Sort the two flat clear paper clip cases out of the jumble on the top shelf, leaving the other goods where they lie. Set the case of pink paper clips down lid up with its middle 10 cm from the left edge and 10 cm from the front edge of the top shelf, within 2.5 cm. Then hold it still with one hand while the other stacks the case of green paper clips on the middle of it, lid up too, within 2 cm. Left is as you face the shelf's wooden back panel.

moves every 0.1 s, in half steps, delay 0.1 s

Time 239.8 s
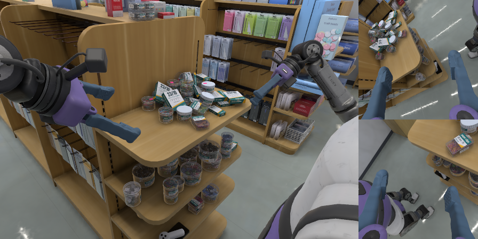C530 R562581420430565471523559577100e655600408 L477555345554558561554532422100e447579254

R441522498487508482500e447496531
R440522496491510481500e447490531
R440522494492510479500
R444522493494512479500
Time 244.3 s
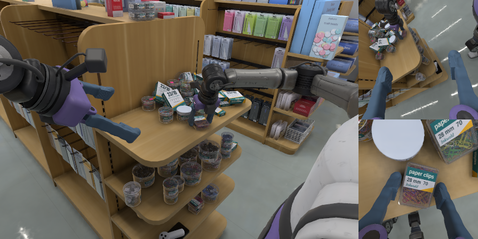C530 R525616443489593534595500531053e610567432 L477555345554558561554532422100e447579254

hold
hold
R498492500500500500497
R498480500
R500464500
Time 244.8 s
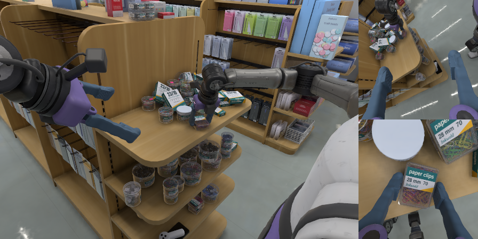C530 R524615443489593534595500531053e610566433 L477555345554558561554532422100e447579254

R502448498
R500436500
R500434500e498468502
R500442500
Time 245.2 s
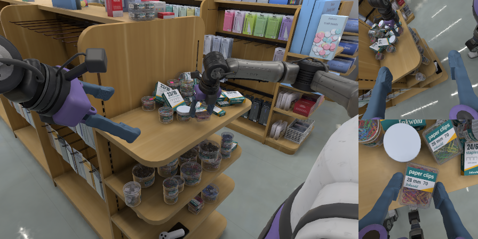C530 R525605443489593534595500531053e610562433 L477555345554558561554532422100e447579254

R500458500
R500476500
R500490500
hold
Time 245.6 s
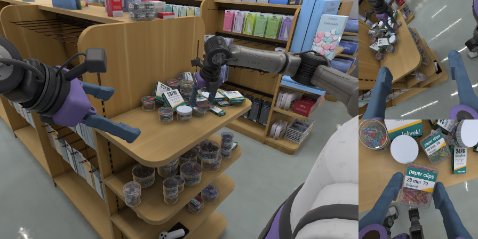C530 R525595443489593534595500531053e609558433 L477555345554558561554532422100e447579254

hold
R484500489500498500500
R463500476500494500500
R443500465500484500500
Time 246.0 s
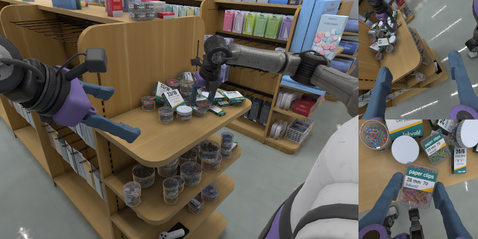C530 R523595442489593534595500531053e607558433 L477555345554558561554532422100e447579254

R431500455500476500500
R424498448500472500500
R420498447500468502500
R418502445500466502500
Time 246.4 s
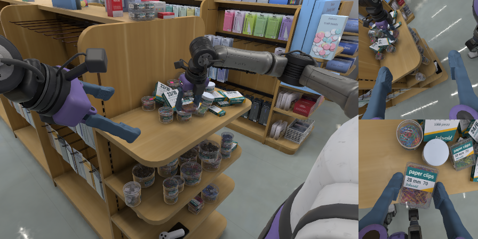C530 R509595433484594532589500546053e595558431 L477555345554558561554532422100e447579254

R420506447500468500500
R424522450500470500500
R433542455500472502500
R456564469500480502500
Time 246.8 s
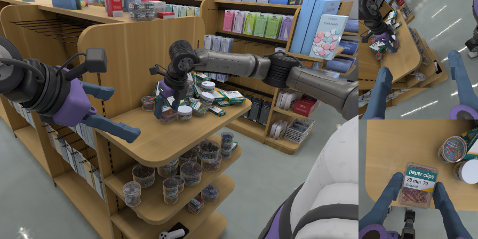C530 R491597421477594527575499567053e580558426 L477555345554558561554532422100e447579254

R477574484
R491564493500498500500
R498548500
R500532500
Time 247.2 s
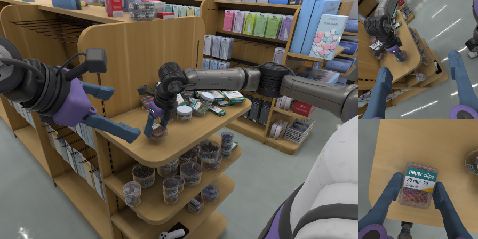C530 R484611417474593525568499573053e576565423 L477555345554558561554532422100e447579254

R502522500
hold
hold
hold
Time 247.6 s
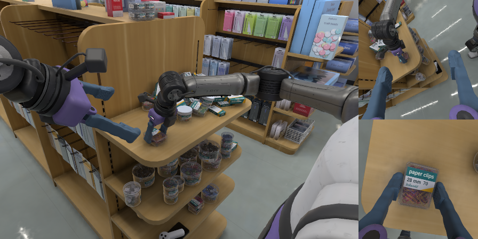C530 R484616417474593525568500573053e576568423 L477555345554558561554532422100e447579254

R500504500500500500514
hold
hold
hold
R500496500 L500502502
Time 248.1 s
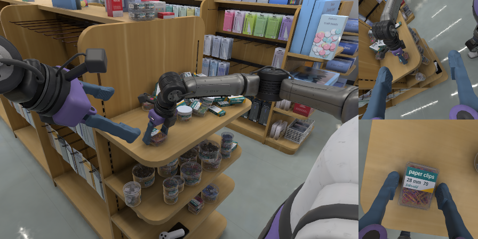C530 R484617417474593525568500573067e576568423 L477555345554558561554532422100e447579254

R502482500 L496512515
R504464499 L493524532500500498500
R504440499500498500500e503466506 L490538548499496492500
R509422503e505456507 L486548561500494486497
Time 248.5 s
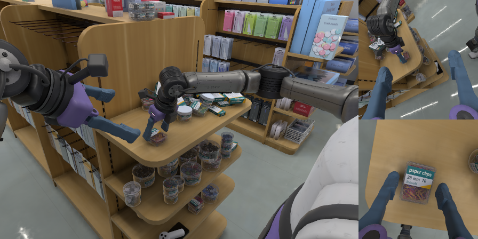C530 R485611416474593525568500573067e576566423 L476559350554558561555531422100e448580256

R525420516504494501500 L486554569499494484500
R540428534508490501500 L486556573499492482496
R556454553510488498500 L487556575499492480500
R564478564510486498497 L485556576499492480500
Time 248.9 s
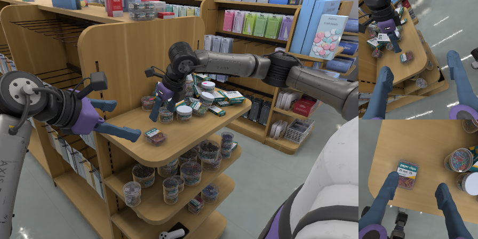C530 R493594423472592528563496578067e585556428 L472572368560549563563521425096e451589267

R567492570510486500500 L485558576499492480500
R569498571512488500496 L486558573499492480497
R569500571512488500500 L490558573499492482500
R569500569512486500500 L492560572499490482500
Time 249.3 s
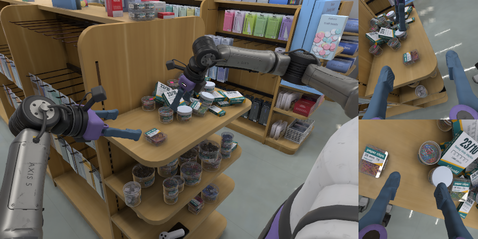C530 R507593437469589532556490583063e599557432 L470584382563542565568510428093e455593275

R567500570510486498500 L496562570499492482500
R567500570510486498500 L501564567499494484497
R564502566510488500500 L508564561500494490500
R559504561508492501500e568496496 L517560550499496496500
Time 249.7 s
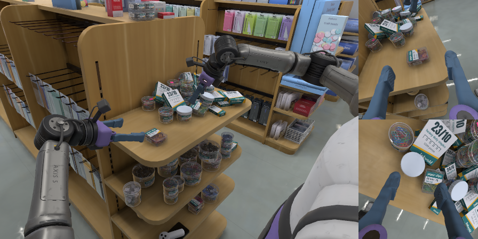C530 R522593452466587536546482587063e618558433 L470598398565535568572501431090e461597286

R544504545504496499500 L516546534
R529506529 L514532520
R513506514 L508518511
hold
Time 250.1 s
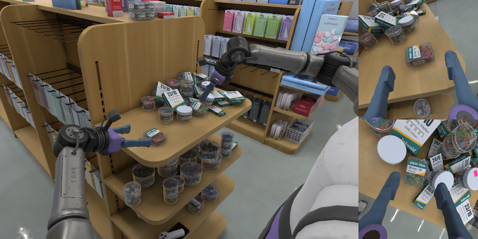C530 R531594461465586537544480588063e629558432 L473607405564534569573500432090e467600293

R500500500
hold
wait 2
R500516498 L505508505
R502532498502500498500 L510518510
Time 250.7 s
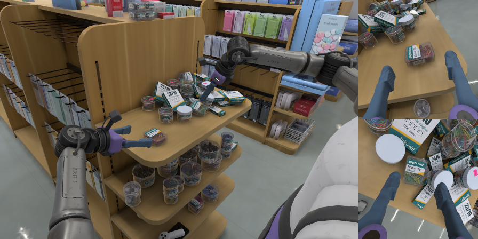C530 R531594461465586537544480588063e629558432 L473607405564534569573500432090e467600293

R498548500 L515526518
R495556505500502498500 L520526523
R491554510 L522522525
R490542512 L522516523
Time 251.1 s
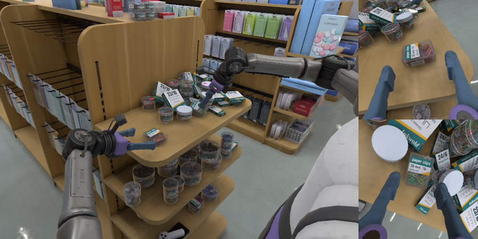C530 R530605462467586538544479587063e628562432 L477613409564534569573500432090e470601297

R490530510 L517508517
R491522508 L513504514
R493516507 L510502512
R495514505 L508500511
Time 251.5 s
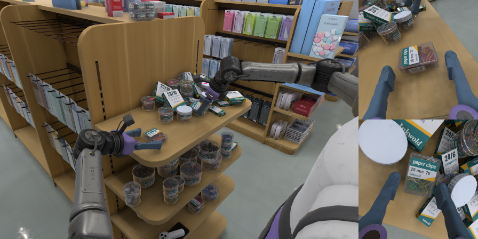C530 R528611464467586538544479587063e626564432 L481615412564534569573500432090e472601299

R496510503 L505500505
L502500502
hold
R500498500500500500487 L500500500500500500479
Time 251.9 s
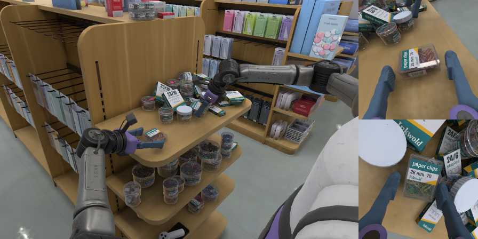C530 R527613464467586538544479587063e625564432 L482615414564534569573500432090e473601300

hold
hold
hold
hold
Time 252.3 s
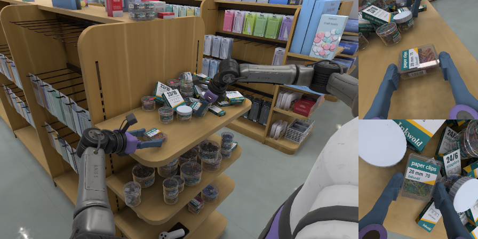C530 R527613464467586538544479587053e625564432 L482615414564534569573500432071e473601300

hold
R502498500 L500500500500500500497
R501482496
R501462492
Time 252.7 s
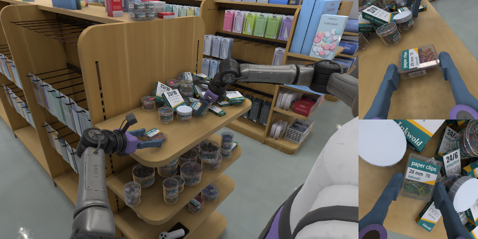C530 R527613464467586538544479587053e625564432 L482615414564534569573500432071e473601300

R501442494
R501428496
R502434498
R500452500
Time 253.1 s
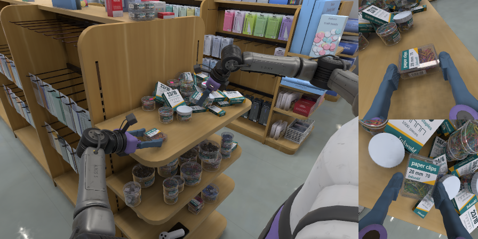C530 R528599463466586538544479587053e625561433 L482615414564534569573500432071e473601300

R500476500
R500494500
hold
hold
R485500486500494498500e490492502
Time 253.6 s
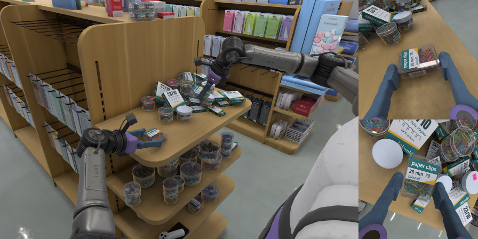C530 R528595463467586538544479587053e625559433 L482615414564534569573500432071e473601300

R471500471498488498500
R463498464497480496500
R465500461497472494500
R465500463495468495500
